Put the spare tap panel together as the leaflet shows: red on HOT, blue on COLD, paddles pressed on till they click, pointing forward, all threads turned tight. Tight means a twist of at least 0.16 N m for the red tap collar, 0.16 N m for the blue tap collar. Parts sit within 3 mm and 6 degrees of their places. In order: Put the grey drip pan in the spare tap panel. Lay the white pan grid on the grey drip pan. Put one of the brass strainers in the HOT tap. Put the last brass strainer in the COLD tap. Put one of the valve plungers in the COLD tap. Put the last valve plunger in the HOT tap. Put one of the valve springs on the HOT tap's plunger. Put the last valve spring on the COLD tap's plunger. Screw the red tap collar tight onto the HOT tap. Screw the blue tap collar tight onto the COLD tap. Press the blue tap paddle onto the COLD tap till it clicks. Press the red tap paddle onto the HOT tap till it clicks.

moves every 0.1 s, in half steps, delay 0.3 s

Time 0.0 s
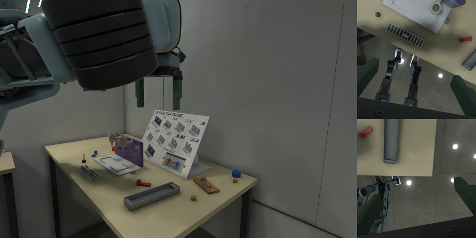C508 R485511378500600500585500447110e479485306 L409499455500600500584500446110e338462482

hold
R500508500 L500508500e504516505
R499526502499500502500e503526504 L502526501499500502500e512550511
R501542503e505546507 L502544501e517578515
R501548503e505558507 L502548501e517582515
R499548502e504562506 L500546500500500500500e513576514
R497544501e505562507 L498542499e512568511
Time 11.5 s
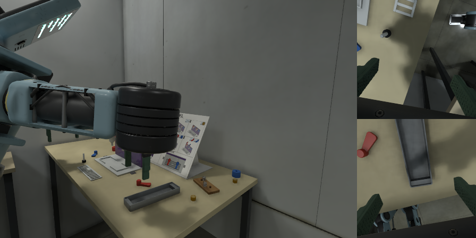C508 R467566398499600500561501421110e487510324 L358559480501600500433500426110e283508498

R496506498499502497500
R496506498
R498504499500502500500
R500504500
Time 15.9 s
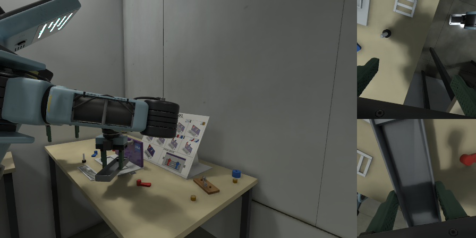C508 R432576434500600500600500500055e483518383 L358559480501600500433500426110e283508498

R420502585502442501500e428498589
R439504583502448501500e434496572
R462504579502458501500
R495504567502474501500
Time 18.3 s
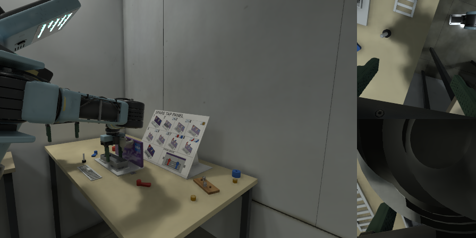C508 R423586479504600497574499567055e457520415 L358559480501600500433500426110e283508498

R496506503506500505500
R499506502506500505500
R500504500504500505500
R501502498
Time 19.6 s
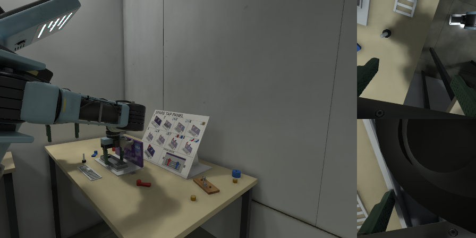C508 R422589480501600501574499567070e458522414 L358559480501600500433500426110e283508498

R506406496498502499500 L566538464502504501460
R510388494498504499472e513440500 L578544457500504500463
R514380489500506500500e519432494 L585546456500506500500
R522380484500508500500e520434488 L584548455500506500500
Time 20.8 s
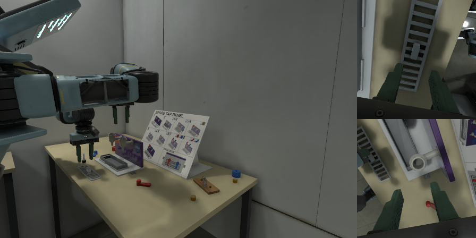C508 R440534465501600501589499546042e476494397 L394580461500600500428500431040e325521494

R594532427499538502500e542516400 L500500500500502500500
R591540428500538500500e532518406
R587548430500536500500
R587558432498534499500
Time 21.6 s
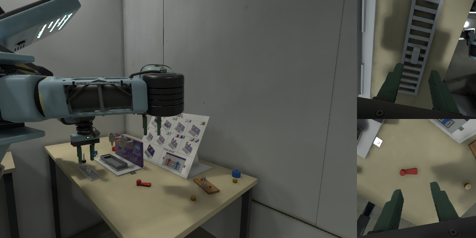C508 R478545434500600500600500494042e491501360 L394580460500600500427500432040e325521494

R576576440500530500500e495512439
R572578443500530500500
R567576449500528500500
R557572455500522500500
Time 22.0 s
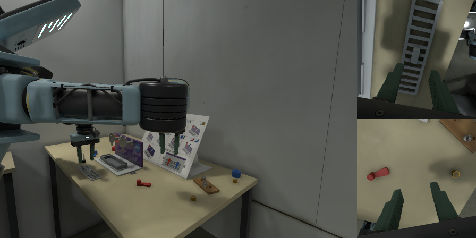C508 R498562417500600500594500466042e491508340 L394580461500600500427500432040e325521494

R541556469500516500500
R523538482500510500500
R510518494
R503504499
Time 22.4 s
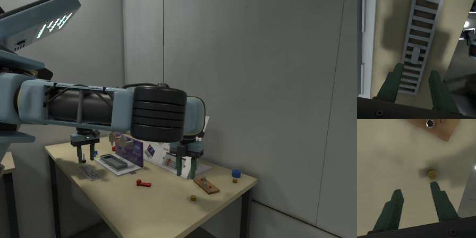C508 R511578406500600499586500449042e490511334 L394580461500600500427500432040e325521494

R500500500
hold
L500504500
L504526500
L508548502498498499500
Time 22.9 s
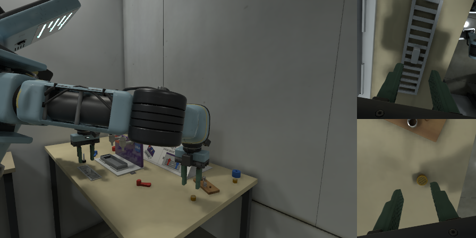C508 R513582404500600500585500447042e490511334 L394580461500600500427500432040e325521494

L506550501
L502538501500500500484e502514496
L500524500
L502510501
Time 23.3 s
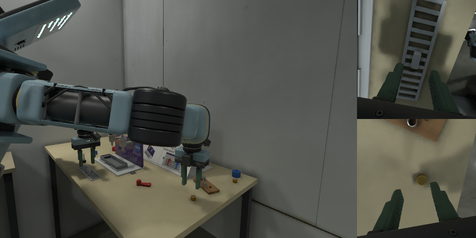C508 R513582404500600500585500447042e490511334 L395585461500600500427500431040e326524493

L500504500
L500502500
L500500500500500500476
L500500500
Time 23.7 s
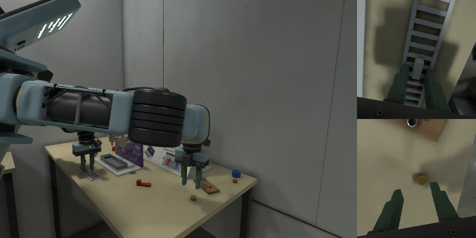C508 R513582404500600499585500447042e490512334 L396591461500600500427500431024e326526493

hold
hold
hold
hold
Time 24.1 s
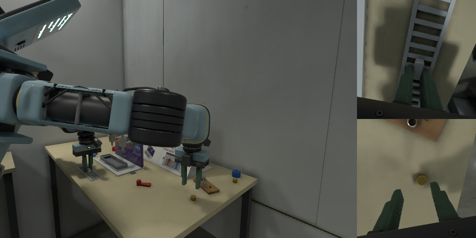C508 R513582404500600500585500447042e490512334 L396591461500600500427500431011e326527493

L501476503
L504452509
L515444528
L525450547500502500500
L541468555
L550486555
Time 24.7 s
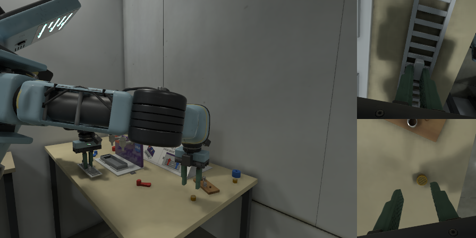C508 R513582404500600500585500447042e490512334 L397585462500600500427500431011e326522494

L552498552e538488488
L549502545
L540502536
L527500525
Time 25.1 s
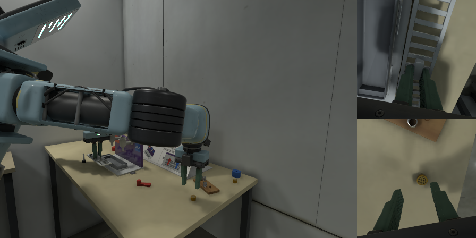C508 R513582404500600499585500447042e490512334 L404579473500600499427500432011e330520493

L515500514
hold
hold
hold
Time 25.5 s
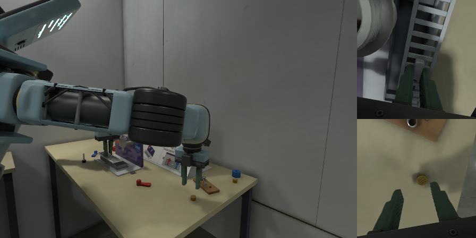C508 R513582404500600499585500447042e490511334 L413579481500600499427500432011e336518490

R510524494 L509502509505500503500
R517544489 L518506518508500506500
R514546491 L513508514506500505500
R505536498502500501489 L504510506
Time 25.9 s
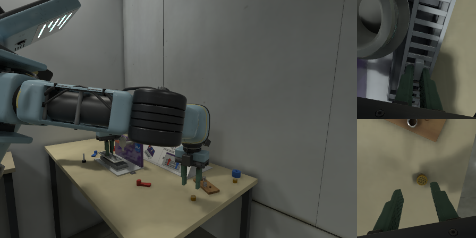C508 R514582404500600500585500447042e490511334 L414579482500600500427500432011e337518490

R499522502 L499516502
R497512501500500500481 L499518497
L503512495
L508504493
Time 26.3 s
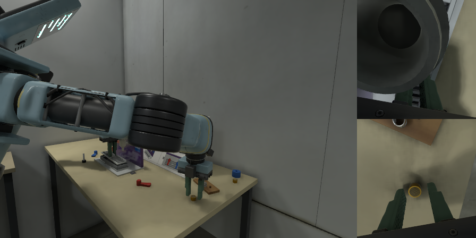C508 R516591403500600500585500447031e489514335 L416581484497600504427501432011e341518488

L507504495497500496500
R500502500500500500495 L505508496494500495500
L498508499496500495500
L496506503497500496500
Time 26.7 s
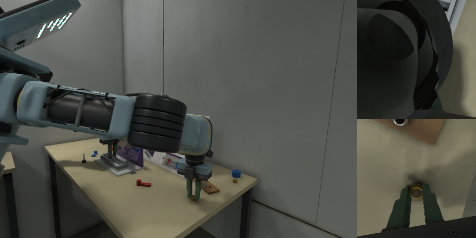C508 R516592403500600500585500447018e489515335 L417583483498600503427501432011e341520487

hold
hold
hold
L500502500498500499515
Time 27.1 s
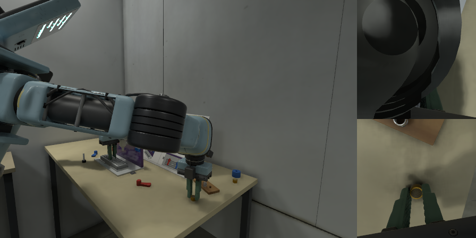C508 R516592403500600500585500447018e489515335 L416585483501600501427501432011e339521488

hold
L502502501500500500500
hold
R500490500 L500486500
R498470499 L498460499
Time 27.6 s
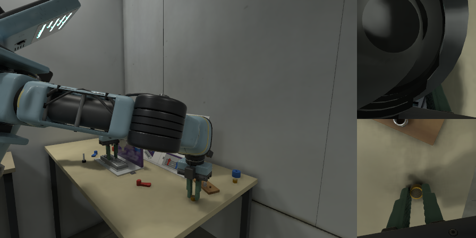C508 R516592403500600500585500447018e489515335 L416585483501600500427501432026e339522488

R484450501 L486442497e486464515
R459446501 L462436494
R434446502e498478479 L435438491500500500509
R411450502498500499500e497482483 L411444486
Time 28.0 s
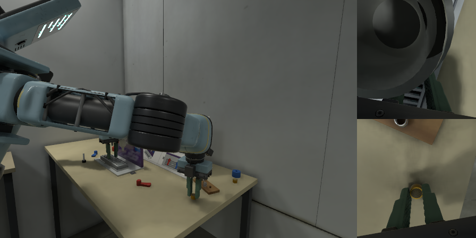C508 R515588403500600500585500447018e489513334 L416579483501600500427501432026e338518490

R404454503e498484486 L396452483499500502500
R404462503 L390458482
R419472504 L391466480
R440482503 L397472481
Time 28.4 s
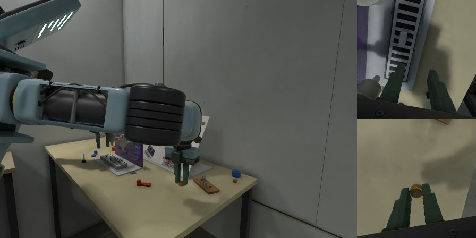C508 R502577404501600500585499447018e489510330 L403568481502600501427502432035e326513495

R463490501 L412480487498498504500
L436488490
L462494492499500502500
L484498496
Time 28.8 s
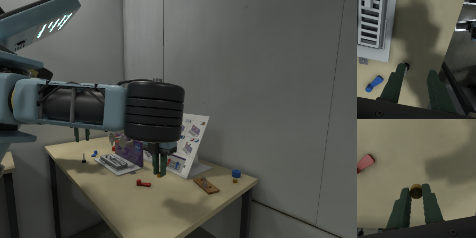C508 R483571405501600500585499447018e489508330 L377559477501600501427501432035e302509500

R500500500
hold
hold
L500500500 B504499504
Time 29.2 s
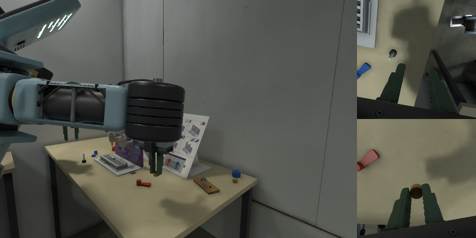C508 R483570405500600500585500447018e489508330 L370558476500600500427500431035e297509499

B516496517
B532493532
B543492544
B547491547
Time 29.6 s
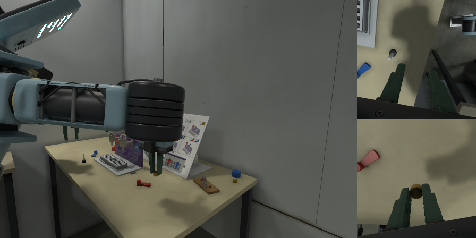C508 R483570407500600500585500448018e492508335 L370558476500600500428500431035e296509500

B542492542
B530494530
B513497514
hold
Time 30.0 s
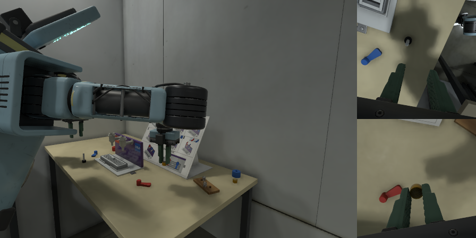C508 R489571435500600499591500458018e504508361 L369558491500600500436500423035e293509506

hold
hold
hold
hold
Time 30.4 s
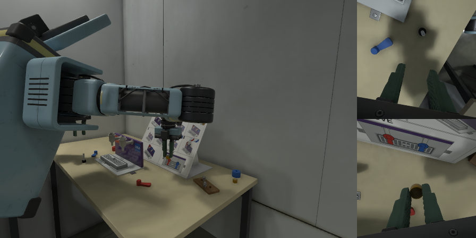C508 R491571449500600499593500463018e510508376 L368558499500600500441500420035e291509509

hold
hold
R487478507500502500500
R470456518500504500500
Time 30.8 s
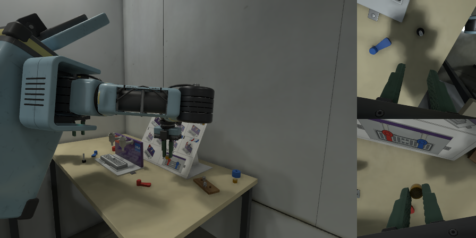C508 R490570448500600500593500463018e510508376 L367558498500600500440500420035e291509508

R447448533500508500500
R426450543500512500500
R415454553498514499500
R408460556500514500500e486486601
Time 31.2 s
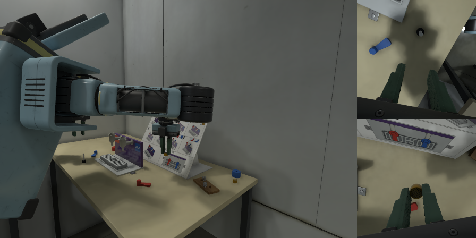C508 R487566450500600500592500461018e510508378 L367558498500600500440500420035e291509508

R406466555500516500500
R406468555500516500500
R405472559500516500500
R405476559502516501500
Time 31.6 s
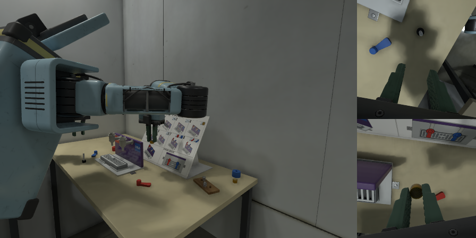C508 R469556462500600500588499452018e509506397 L367558498500600500441500420035e291509508

R405478559502516501500
R405482559502514501500e438480590
R402486560499514502500
R405488559500516500500
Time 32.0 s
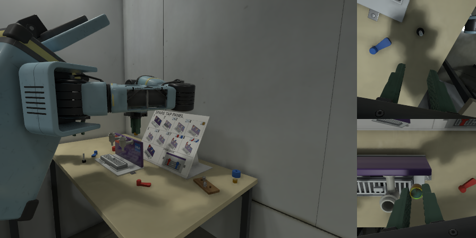C508 R446548477501600500580499440018e497503426 L367558498500600500440500420035e291509508

R412496554502514501500
R424500547502512501500
R448510532502508501500
R470514518502506501500
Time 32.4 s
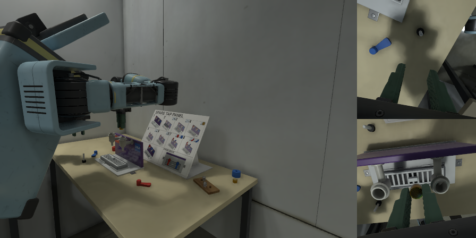C508 R427546489501600499574499432018e484500441 L367558498500600500441500420035e291509508

R488510510
R496504503
hold
hold
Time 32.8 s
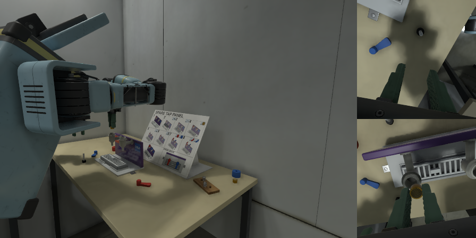C508 R414547497500600500568500427018e473501450 L367558498500600500441500420035e291509508

R498510504
R495520506
R495524504
R499520502
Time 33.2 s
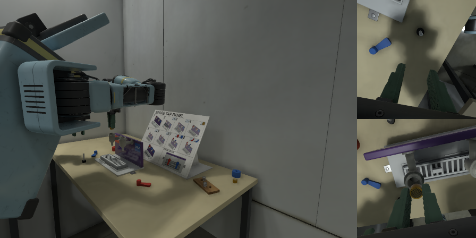C508 R414549497500600500569500427018e473502450 L367558498500600500441500420035e291509508

R500518500
R500518500e500502500
R500512500
hold
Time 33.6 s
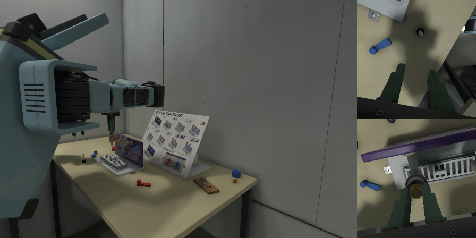C508 R414553498500600500569500427018e472504450 L367558498500600500441500420035e291509508

hold
R501500498500500500511
hold
R500500500
hold
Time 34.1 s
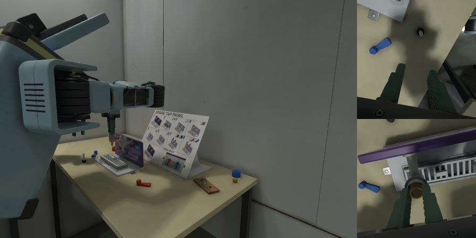C508 R414555498500600500569500427018e472504450 L367558498500600500441500420035e291509508

R503488499
R507466495
R523452481500500500513
R547454461
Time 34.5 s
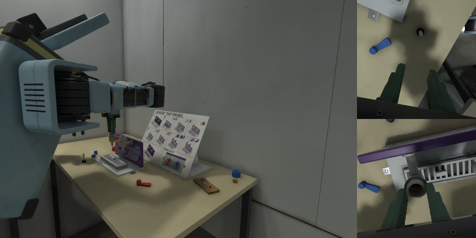C508 R414555498500600500569500427029e473504450 L367558498500600500441500420035e291509508

R569466443
R589478436e578486427
R600488432e580494415
R604494434e575500406
